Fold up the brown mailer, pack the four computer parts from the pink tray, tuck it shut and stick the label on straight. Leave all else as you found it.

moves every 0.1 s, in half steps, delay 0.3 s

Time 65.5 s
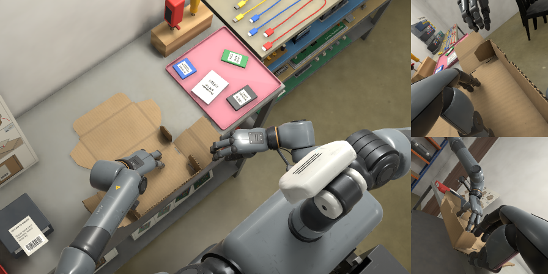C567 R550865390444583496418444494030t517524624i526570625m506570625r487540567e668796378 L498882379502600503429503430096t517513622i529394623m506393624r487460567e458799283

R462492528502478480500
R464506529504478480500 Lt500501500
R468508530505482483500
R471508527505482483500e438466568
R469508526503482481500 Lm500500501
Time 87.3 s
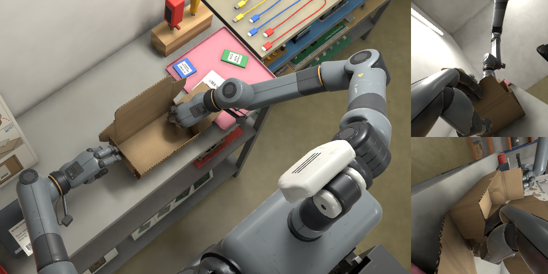C567 R520880426463581545423500436000t515541623i524555625m506553624r486543556e628792418 L476865383555571544444570456042t517482623i526424624m506423625r487460567e465810281

L526514522480500523500
L520512520478500526500
L514510515478500528500
L511510509476500530500
L506508508476500530500m500497501e471452517
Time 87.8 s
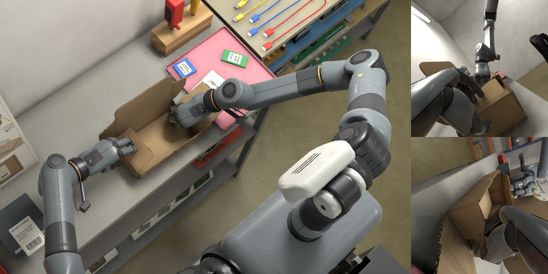C567 R520880426463581545423500436000t515541623i524555625m506553624r486543556e627792418 L484868389545582535436557449040t517482623i526424624m506427624r487460567e464808284

L505508507476500530500m500498501
L505508507476500527500m500498501
L505508507476500527500
L505508507478502528500m500500501
L505508507479500527500
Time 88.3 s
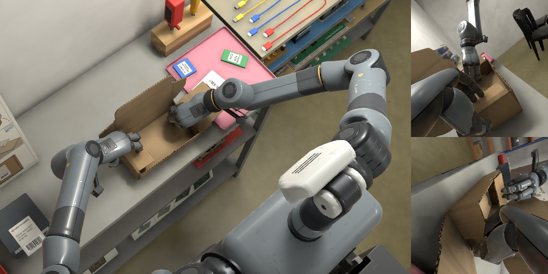C567 R520880426463581545423500436000t515541623i524555625m506553624r486543556e627792418 L486870391520596516424526440042t517482623i526424624m506424625r487460567e458798288

L502506504486500517500
L499504502495500506500m500502500
hold
hold
Lm500502499
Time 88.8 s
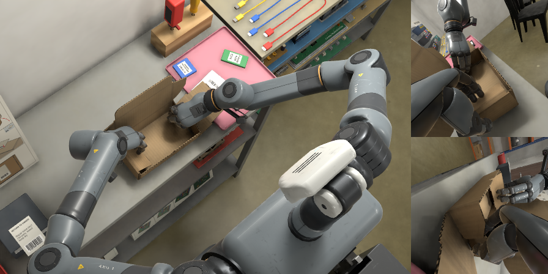C567 R520880426463581545423500436000t515541623i524555625m506553624r486543556e627792418 L487872391500600500421500438042t517482623i526424624m506423625r487460567e455790297

Lm500503499
L499502502t500496500i500504500m500502499
L502506504500498500500
L502508504500496500500t500496500i500504500
L497510500t500496500i500504500
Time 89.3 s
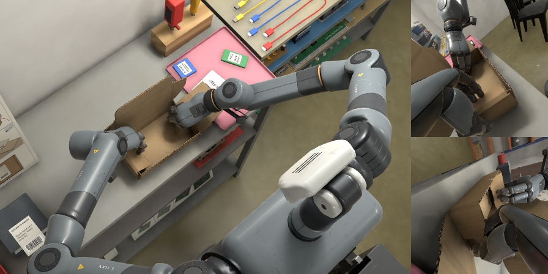C567 R520880426463581545423500436000t515541623i524555625m506553624r486543556e627792418 L487872391500600500421500438041t517482623i526424624m506424625r487460567e455790297

L494512498i500498500
L493512496t500496499i500502500m500503500
L494510498t500496499r500500498
L494510498t500496499i500504500m500504499
L494508498r500500498
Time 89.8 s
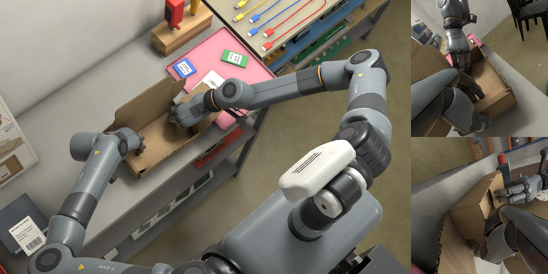C567 R520880426463581545423500436000t515541623i524555625m506553624r486543556e627792418 L487874391500600500423501437033t517476623i526428624m506425624r487460567e456791297

L493506496501500498500t500498500i500503500m500503500r500500498e498496499
L493506496503500497500t500498500i500503500m500502500
L493506496504500495500m500502500
L494506498504500495500t500498500i500504500m500503500
L494504498504500495500t500498500
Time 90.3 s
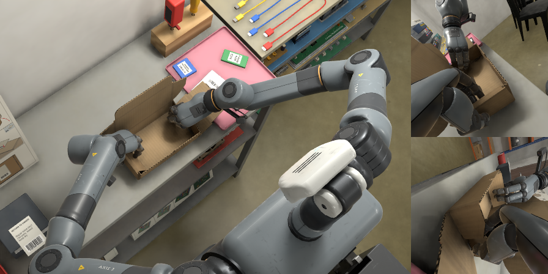C567 R520880426463581545423500436000t515541623i524555625m506553624r486543556e627792418 L485876390501600501423502437026t517472622i526429625m506428624r487460564e456791296

L496502499504500495500t500498499i500504499m500503499
L496500499504500495500t500496499i500505499m500504499
L496500499t500496499i500506499m500504499r500499499
Lt500495499m500504499
Lt500495499i500506499m500504499r500499499
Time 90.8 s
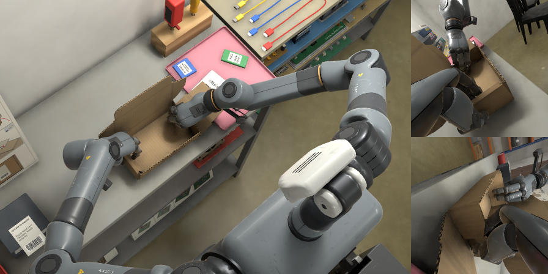C567 R520880426463581545423500436000t515541623i524555625m506553624r486543556e627792418 L485876390506600505423507437021t517469622i525432625m506431624r487460563e456793294

Lt500495499i500506498m500504499r500500499
L497500500t501494499i499506498m500505499
Lt501493499i499506499m500505499r500500499
Lt501493498i500506499m500505499r500500499
Lt501492498i499507499m500505499r500500499
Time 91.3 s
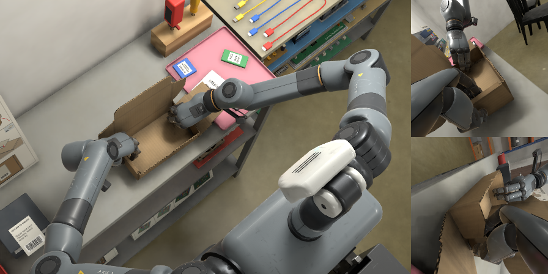C567 R519880426463581545423500436000t515541623i524555625m506553624r486543556e627792418 L485876390506600506423508437012t517464621i525436624m506435623r487459562e456793293

L499500502t501490497i499507498m500506498r500500499
Lt501490496i499507498
Lt501488496i499507498m500506498r500499499
Lt501487496i499508498r500499499
Lt502486495i499509497m500507497
